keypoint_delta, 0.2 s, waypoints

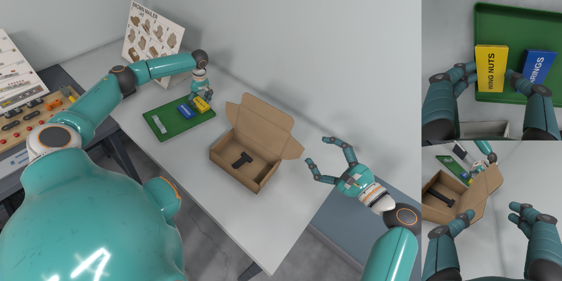R 324 525 361, -47 16 87, 49 -77 41, 60, tips 0 -39 146, 12 38 147, -12 38 147. L -37 731 781, -1 100 3, -80 1 -60, 45, tips 0 30 144, 12 -33 146, -12 -32 146. Base. Camera 759, 2 80 61, 100 -2 0

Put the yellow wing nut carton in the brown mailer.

R500500500498503498502496502t500500500i500500500m500500500 L500500500511500508487500490t500489498i500510498m500511498
